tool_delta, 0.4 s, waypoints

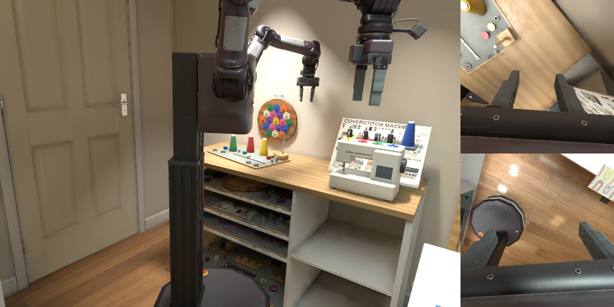R 310 50 728, 0 100 0, -9 0 -100, 110. L 423 140 1756, 0 100 1, 100 0 6, 47. Base. Camera 1251, 1 25 97, 100 -3 0

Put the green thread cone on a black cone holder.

R501500500500500500500 L500501500500500500500 B498489633
